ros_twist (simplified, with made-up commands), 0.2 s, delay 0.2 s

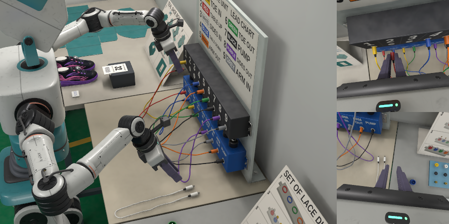R 450 -378 1022, 50 -1 -87, -2 -100 0, 26. L 634 169 1076, 37 -1 -93, -2 -100 0, 12. Base. Camera 144 -1413 2047, 22 78 -58, 96 -28 -2

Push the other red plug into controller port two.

right_twist: {linear: {x: 0.000, y: 0.000, z: 0.000}, angular: {x: 0.00, y: 0.00, z: 0.00}}
right_gripper: {position: 0.026}
left_twist: {linear: {x: 0.049, y: -0.003, z: -0.001}, angular: {x: -0.01, y: -0.02, z: 0.00}}
left_gripper: {position: 0.000}
cmd_vel: {linear: {x: 0.000, y: 0.000}, angular: {z: 0.00}}
